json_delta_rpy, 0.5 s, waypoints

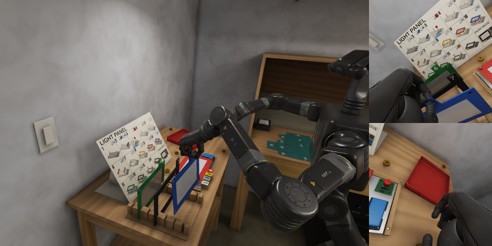R 524 -159 121, 1 0 -100, 97 -25 1, 18, tips 17 24 107, 17 70 107, 6 43 74, -10 41 66, -22 39 59. L 499 339 233, 3 0 -100, -99 -11 -3, 0, tips 17 -39 106, 20 -51 108, 7 -45 63, -9 -41 58, -21 -40 53. Base. Camera 217 967 656, 41 -83 -37, -88 -47 6

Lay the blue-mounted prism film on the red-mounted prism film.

{"right": {"position": {"x": 0.8, "y": -0.7, "z": -0.8}, "grip": 0.19, "thumb": {"thumb_x": 0.1, "thumb_y": 0.2, "thumb_z": 0.0}, "index": {"index_x": -0.4, "index_y": 0.0, "index_z": -0.1}, "middle": {"middle_x": 0.0, "middle_y": 0.5, "middle_z": -0.4}, "ring": {"ring_x": 0.0, "ring_y": 0.0, "ring_z": -0.6}, "little": {"little_x": 0.2, "little_y": 0.0, "little_z": 0.1}}, "left": {"position": {"x": 2.8, "y": -121.4, "z": 8.9}, "rotation": {"roll": 0.5, "pitch": -6.0, "yaw": 1.6}, "thumb": {"thumb_x": 2.2, "thumb_y": -16.2, "thumb_z": -10.3}, "index": {"index_x": 2.9, "index_y": 15.3, "index_z": -11.6}, "middle": {"middle_x": 0.0, "middle_y": -0.2, "middle_z": -0.3}, "ring": {"ring_x": -1.0, "ring_y": -1.0, "ring_z": -1.0}, "little": {"little_x": 0.0, "little_y": -1.0, "little_z": -1.0}}, "base": {"forward": 0.1, "left": -0.1, "turn_left": 0.0}}
